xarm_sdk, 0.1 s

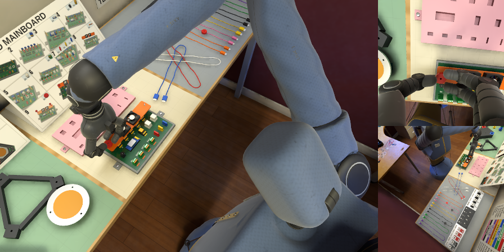R 552 213 812, -1 0 -100, 44 -90 0, 13, tips 0 -20 159, 15 14 160, -15 16 160. Base. Camera 72 258 1618, 41 -31 -85, -57 -82 3
arm.set_servo_cartesian([551.7, 212.6, 811.9, -179.9, 0.4, 25.9])
arm.set_gripper_position(71)
arm.move_thumb(0.0, -20.2, 158.9)
arm.move_index(15.2, 13.9, 160.4)
arm.move_middle(-15.2, 16.0, 159.9)
base.move(0.0, 0.0, 0.0)

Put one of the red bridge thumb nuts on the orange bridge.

arm.set_servo_cartesian([552.1, 212.9, 812.0, -180.3, 0.3, 0.4])
arm.set_gripper_position(0)
arm.move_thumb(0.0, -14.4, 155.0)
arm.move_index(15.2, 10.7, 158.4)
arm.move_middle(-15.2, 9.4, 156.4)
base.move(0.0, 0.1, 0.0)
